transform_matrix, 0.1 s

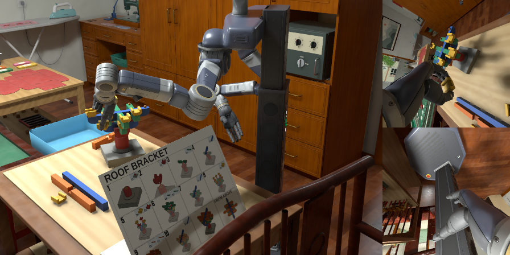R 85 -81 763, -42 90 -13, -31 -27 -91, 96, tips 15 -12 123, 21 106 124, 4 106 125, -13 107 122, -28 104 102. L 383 555 1035, 34 8 -94, -26 97 -1, 31, tips 15 -24 124, 24 -70 125, 7 -70 125, -10 -42 56, -22 -42 51. Base. Camera -324 1762 1606, 28 -87 -40, -95 -30 -3
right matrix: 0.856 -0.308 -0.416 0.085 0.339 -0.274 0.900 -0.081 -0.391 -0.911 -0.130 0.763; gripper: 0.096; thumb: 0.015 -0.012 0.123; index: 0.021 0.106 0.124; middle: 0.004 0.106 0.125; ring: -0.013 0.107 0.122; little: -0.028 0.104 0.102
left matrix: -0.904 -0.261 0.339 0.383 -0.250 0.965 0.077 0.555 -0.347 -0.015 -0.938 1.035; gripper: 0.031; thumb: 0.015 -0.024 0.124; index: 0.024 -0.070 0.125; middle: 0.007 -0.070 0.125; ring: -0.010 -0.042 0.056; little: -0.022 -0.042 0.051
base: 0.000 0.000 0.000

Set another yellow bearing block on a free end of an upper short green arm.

right matrix: 0.855 -0.308 -0.416 0.085 0.339 -0.274 0.900 -0.081 -0.391 -0.911 -0.130 0.763
left matrix: -0.938 -0.013 0.347 0.390 -0.020 1.000 -0.015 0.498 -0.347 -0.021 -0.938 1.059; gripper: 0.016; thumb: 0.016 -0.038 0.120; index: 0.023 -0.062 0.124; middle: 0.006 -0.063 0.123; ring: -0.010 -0.042 0.057; little: -0.021 -0.041 0.052
